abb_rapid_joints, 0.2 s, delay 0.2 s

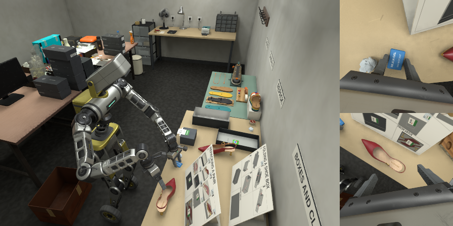R joints 55 51 -40 94 -121 95 -25, 535 -330 231, 34 -1 -94, 74 -61 28, 110. L joints 53 -2 -62 52 -143 73 32, 555 -14 16, 25 -7 -97, -26 -96 1, 44. Torso joints 470. Base. Camera 797 -924 1141, -25 77 -59, 95 30 -1
T_ROB_R: MoveAbsJ [55.4,51.1,-39.6,94.4,-121.1,94.8,-24.6], vmax, fine, tool0;
T_ROB_R: g_MoveTo 110.0;
T_ROB_L: MoveAbsJ [52.8,-1.5,-62.3,51.9,-143.3,72.7,31.7], vmax, fine, tool0;
T_ROB_L: g_MoveTo 43.9;
Set_torso [470.4];
Set_base [0.0,0.0,0.0];

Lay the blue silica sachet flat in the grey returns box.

T_ROB_L: g_MoveTo 39.5;
